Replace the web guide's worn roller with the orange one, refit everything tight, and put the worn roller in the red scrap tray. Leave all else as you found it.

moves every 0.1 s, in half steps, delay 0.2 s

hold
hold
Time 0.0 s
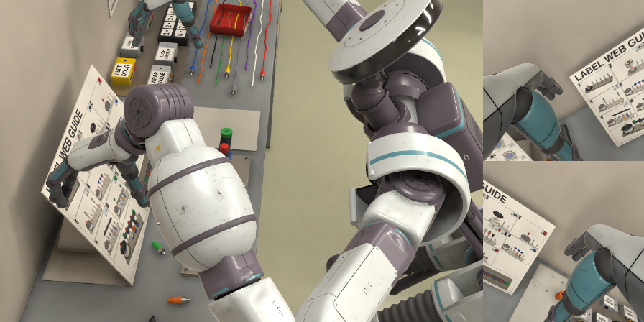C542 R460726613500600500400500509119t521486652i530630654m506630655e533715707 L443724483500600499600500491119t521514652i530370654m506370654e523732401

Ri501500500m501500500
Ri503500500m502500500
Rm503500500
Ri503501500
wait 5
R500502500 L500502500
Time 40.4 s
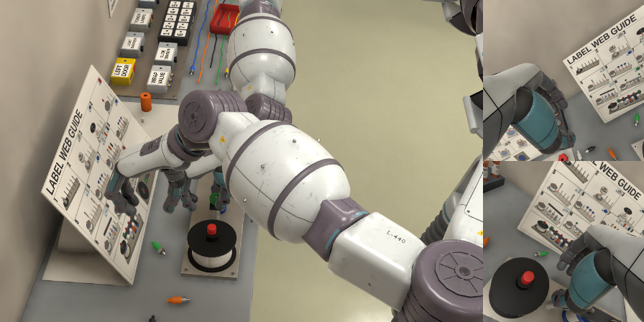C542 R485774531500600501400500509039t524527653i534587655m509587654e521694640 L464725481500600500600500491044t521474653i530410655m506410654e568678393

R540502552t488509499e520498552
R568502518t492511498e509508520
R560502473t498503499e491512475
R524500440t501500500e479510443
R501500419e473508425
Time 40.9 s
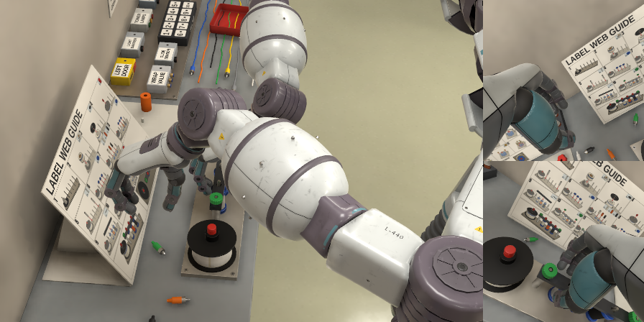C542 R495774542500600499400500509038t519530653i533588655m509588654e525693652 L463725482500600499600500491044t521474653i530410655m506410654e567678394

R489502417i501490499e476508425
R459500449i500490499e486500456
R432500492i500498500m500491499e498494493
R441496535t501500500i500501500m500497500e508488532
R476500560m500499500e516492554
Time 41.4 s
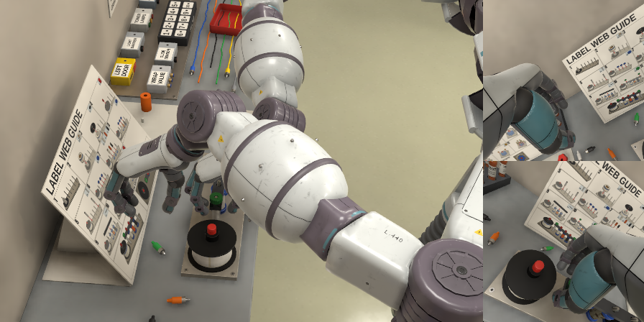C542 R490775527500600501400500509038t521529653i534586654m509589654e520695638 L463725481500600500600500491044t521474653i530410655m506410654e567678394

R498500567m500501500e520492565
R509500569t492502500e523492564
R539502551t488509499e520498549
R568502518t492511498e509506520
R560502473t499503499e491512475
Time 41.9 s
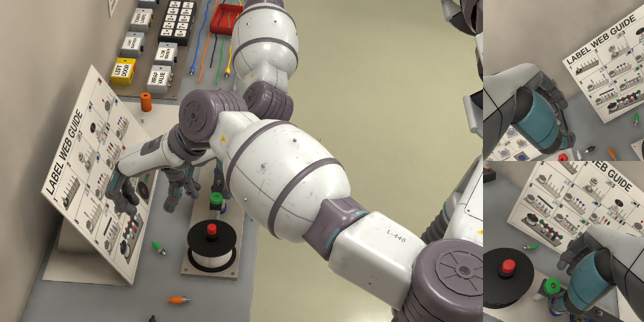C542 R487774541500600500400500509044t523524654i534588654m509588655e524693649 L464725481500600500600500491044t521474653i530410655m506410654e568678394

R526500439t501500500e479512443
R501500419e473510425
R489502417t502499501i501490499e476508425
R459502449i500491499e486500456
R431498491i500498500m501491498e496492492
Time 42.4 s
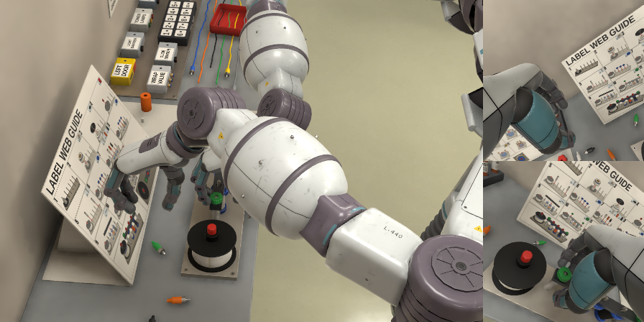C542 R495774532500600500401500510044t520529653i534590655m508595656e522695644 L463725482500600499600500491044t521474653i530410655m506410654e567678394

R441496535i500501500m500497499e508488532
R477500558m500499500e516492554
R499498568m500501500e522492563
R509500569t491502499e523492564
R539502551t488509498e520500549
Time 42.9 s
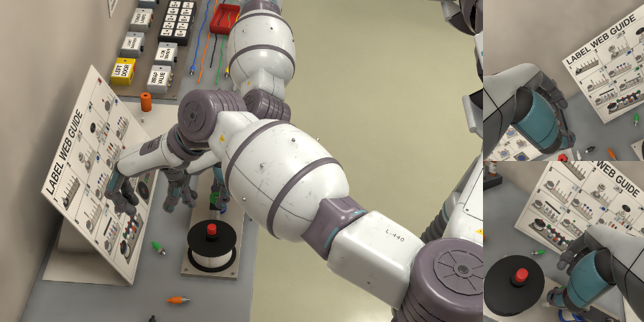C542 R485774534501600500400501509043t532524654i534588654m509587654e522694643 L463725481500600500600500491044t521474653i530410655m506410654e568678394

R568500518t492511498e509506520
R560502473t499503499e491512475
R526502439t501500500e478512441
R500500416i500498500e472508422
R490502416t502499501i500490499e476508425
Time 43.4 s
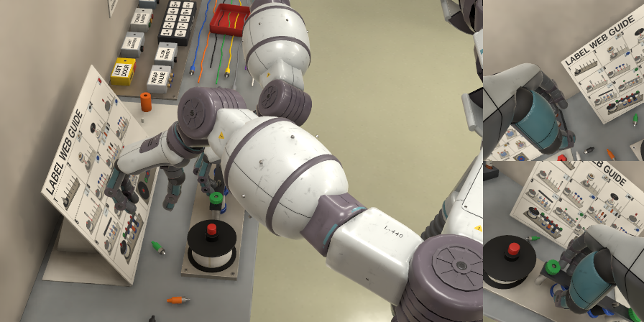C542 R496774540499600500400499510041t519530653i533593655m509588654e525694651 L463725482500600499600500491044t521474653i530410655m506410654e567678394

R459500449i499491499e486500456
R432500492i500498500m500491499e495494493
R441496535i500501500m500497500e506488531
R474500559e516492554
R498500567m500501500e523492564
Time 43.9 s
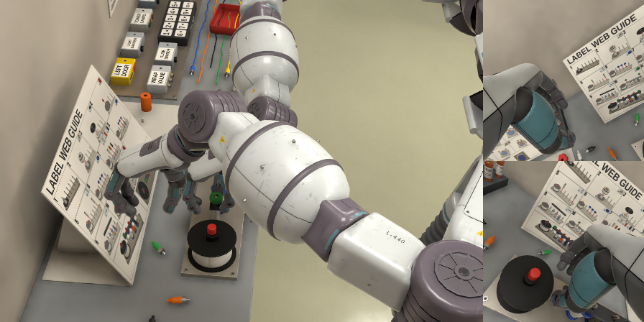C542 R486774528500600501400500509038t521528653i533586655m509587654e520695639 L464725481500600500600500491044t521474653i530410655m506410654e568678394

R511500567t491502499e524492563
R540502552t488508499e520498549
R568502521t491511498e509506520
R558502475t498503499e491512475
R524500437t501500500e478512441
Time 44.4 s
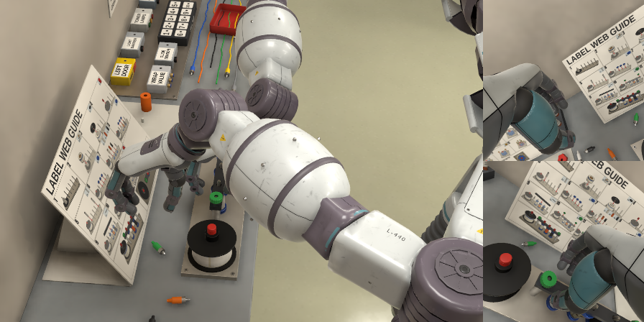C542 R491774542500600500400500509040t521527653i533588654m509588654e525693652 L464725482500600500600500491044t521474653i530410655m506410654e568678394

R500500416e472510422
R496502415i501491499e475508422
R499500440i500490499
Ri500498500m501490498
Rm500494499
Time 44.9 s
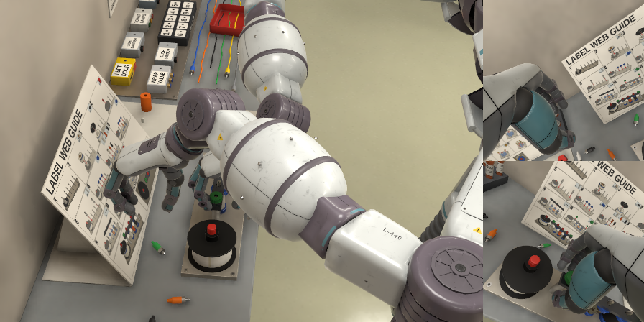C542 R494774528500600500400500509043t521528653i534588654m509594656e521696641 L463725481500600499600500491044t521474653i530410655m506410654e567678394

Ri500502500
R499502502
hold
R478502505
R442500512
